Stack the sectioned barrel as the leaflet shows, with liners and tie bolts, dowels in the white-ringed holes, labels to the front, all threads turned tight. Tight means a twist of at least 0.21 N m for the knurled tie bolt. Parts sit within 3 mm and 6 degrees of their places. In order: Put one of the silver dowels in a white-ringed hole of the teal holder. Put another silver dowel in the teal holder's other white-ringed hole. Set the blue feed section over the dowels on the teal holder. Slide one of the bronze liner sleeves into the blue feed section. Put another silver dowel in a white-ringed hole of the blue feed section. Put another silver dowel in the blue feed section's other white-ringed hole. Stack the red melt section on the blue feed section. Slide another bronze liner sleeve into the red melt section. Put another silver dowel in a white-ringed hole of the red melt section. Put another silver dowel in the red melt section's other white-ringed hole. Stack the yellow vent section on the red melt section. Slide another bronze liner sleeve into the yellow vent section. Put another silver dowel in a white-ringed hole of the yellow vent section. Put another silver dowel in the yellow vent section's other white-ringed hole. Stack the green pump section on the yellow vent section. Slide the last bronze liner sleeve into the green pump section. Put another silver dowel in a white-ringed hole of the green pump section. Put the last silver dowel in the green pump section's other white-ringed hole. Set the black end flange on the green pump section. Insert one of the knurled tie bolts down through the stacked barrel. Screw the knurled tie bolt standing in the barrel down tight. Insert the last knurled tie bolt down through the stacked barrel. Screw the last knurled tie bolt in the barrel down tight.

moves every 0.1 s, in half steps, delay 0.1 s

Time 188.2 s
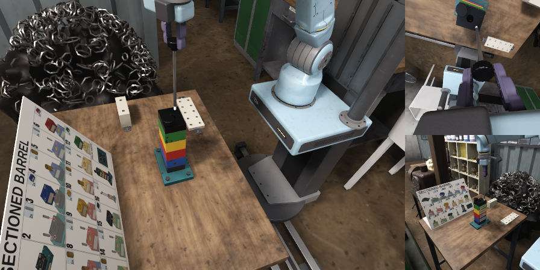C545 R491569384506600504424502565029e558511424

R502506500
R500502500
hold
hold
hold
R500520500
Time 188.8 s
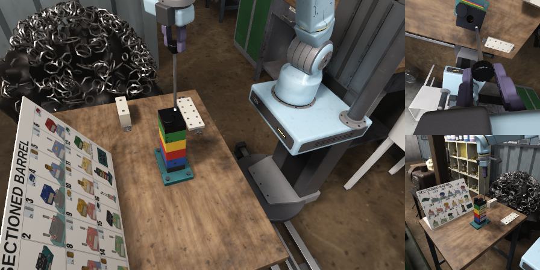C545 R492570384506600505424502565029e558511424

R500540500
R500552500
R500554500
R500558500
R500558500
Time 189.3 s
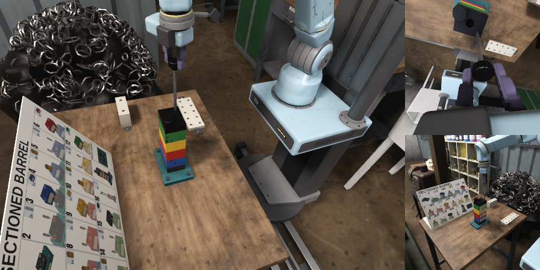C545 R492582384506600505424502565029e557512423

R500554500
R500548500
R500544500
R500542500
R500536500
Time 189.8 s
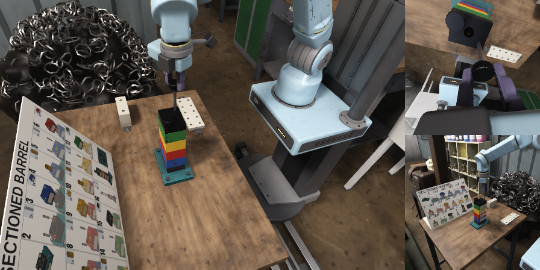C545 R492596384506600505424502565029e554514421

R500534500
R500532500
R500530500
R500528500
R500528500
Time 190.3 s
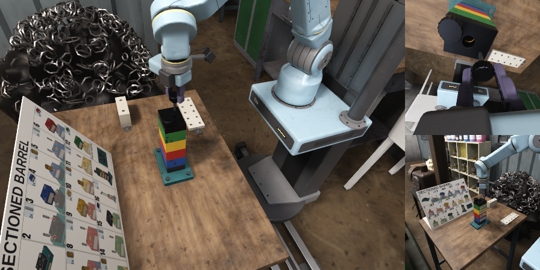C545 R492606384506600504424502565029e551517418

R500524500
R500518500e499506488
R500510502
hold
hold
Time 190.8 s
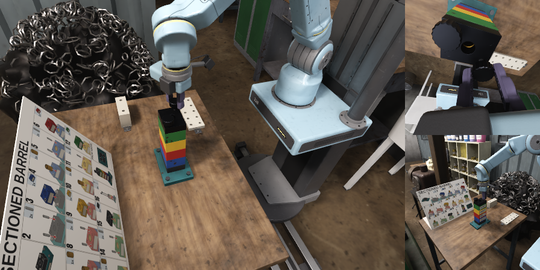C545 R492610384506600504424502565029e550518417

R500502500
R500496500
R500494500502500498500
R500496500
R500502500
R500506500
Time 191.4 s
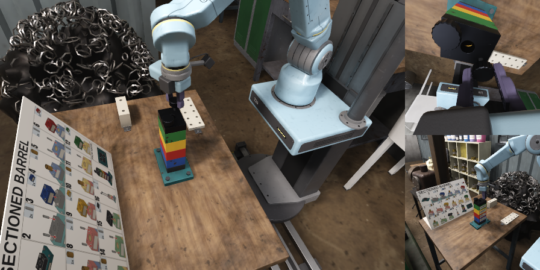C545 R492609384507600505424502565029e550518417

R500506500
R500506500
hold
hold
R500502500
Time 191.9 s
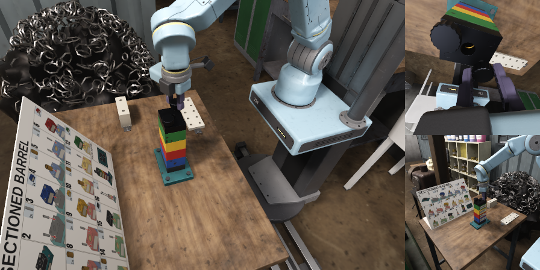C545 R492610384507600505424502565028e550518416

hold
R496502498502526502500
R492502494500572504500
R488502491500602504500
R486502493500616502500
R486502495500616500500
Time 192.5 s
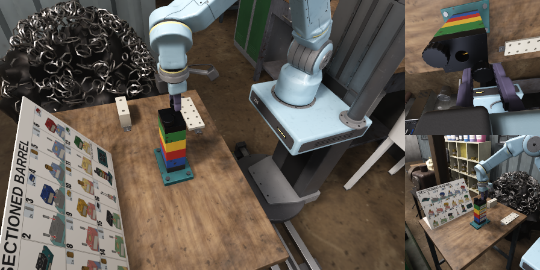C545 R490611383507600501481500598028e551520412

R486502497500616500500
R488502501498616500500
R490502504498616500500e515508471
R490502506498616500500
R494502506498616500500
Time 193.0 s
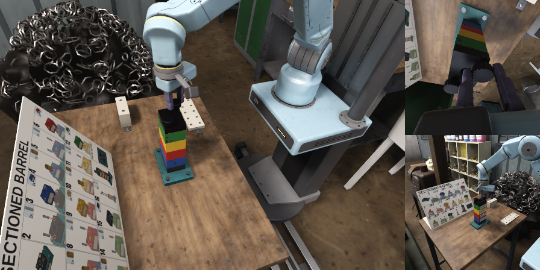C545 R486611384504600495579500561028e554522405

R496502506498614500500
R498502508498614500500
R502504508498616500500
R504504506500616500500e532522449
R506504506500616500500
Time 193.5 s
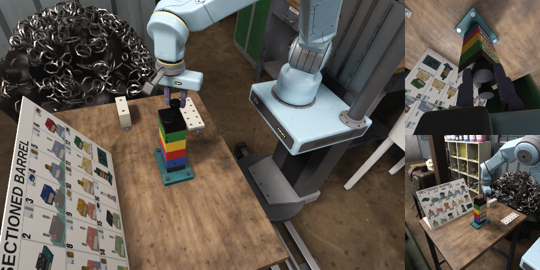C545 R486611387498600494595500468028e559524398

R508504502500614500500
R510504502500618502500
R512504499500618502500
R512504497500616502500
R512504495500616502500
